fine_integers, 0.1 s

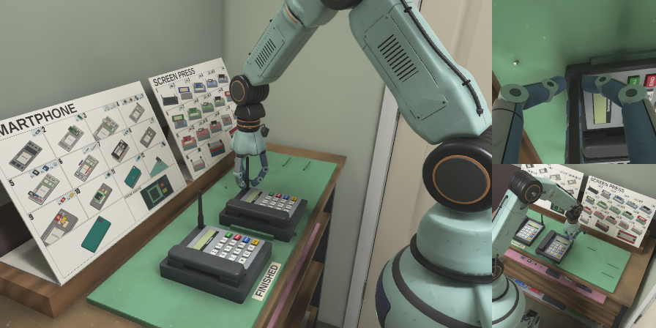R 431 -214 67, 0 0 -100, -74 67 0, 21, tips 0 -18 147, 16 10 146, -17 9 147. Base. Camera 150 642 526, 29 -86 -41, -95 -32 2
43127,-21380,6704,12766,-28703,-11,2123,0,-1839,14695,1595,952,14628,-1653,913,14700,0,0,0

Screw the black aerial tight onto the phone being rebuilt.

43137,-21367,6712,13003,-28603,-21,2120,0,-1835,14699,1601,966,14624,-1646,898,14704,-2,-12,0
